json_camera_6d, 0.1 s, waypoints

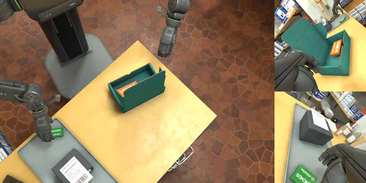R -361 162 1123, -1 35 94, 15 93 -34, 59, tips 12 3 105, 17 75 105, 3 74 105, -10 76 102, -23 75 92. L 114 -193 1199, -7 50 86, 33 -81 49, 57, tips 12 -5 104, 18 -74 105, 4 -74 105, -11 -75 102, -23 -76 91. Base. Camera 1184, 1 -35 -94
{"right": {"position": [-0.361, 0.162, 1.123], "rotation": [0.988, -0.137, 0.066, 0.152, 0.927, -0.342], "gripper": 0.059, "thumb": [0.012, 0.003, 0.105], "index": [0.017, 0.075, 0.105], "middle": [0.003, 0.074, 0.105], "ring": [-0.010, 0.076, 0.102], "little": [-0.023, 0.075, 0.092]}, "left": {"position": [0.114, -0.193, 1.199], "rotation": [-0.942, -0.318, 0.108, 0.329, -0.807, 0.491], "gripper": 0.057, "thumb": [0.012, -0.005, 0.104], "index": [0.018, -0.074, 0.105], "middle": [0.004, -0.074, 0.105], "ring": [-0.011, -0.075, 0.102], "little": [-0.023, -0.076, 0.091]}, "base": [0.000, 0.000, 0.000]}

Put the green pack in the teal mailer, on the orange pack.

{"right": {"position": [-0.361, 0.180, 1.172], "rotation": [0.989, -0.135, 0.063, 0.149, 0.927, -0.344], "gripper": 0.053, "thumb": [0.012, 0.004, 0.105], "index": [0.017, 0.073, 0.105], "middle": [0.003, 0.072, 0.105], "ring": [-0.010, 0.074, 0.102], "little": [-0.023, 0.075, 0.092]}, "left": {"position": [0.114, -0.193, 1.198], "rotation": [-0.944, -0.312, 0.105, 0.322, -0.806, 0.496], "gripper": 0.057, "thumb": [0.012, -0.004, 0.104], "index": [0.018, -0.074, 0.105], "middle": [0.004, -0.074, 0.105], "ring": [-0.011, -0.074, 0.102], "little": [-0.023, -0.076, 0.091]}, "base": [0.000, 0.000, 0.000]}
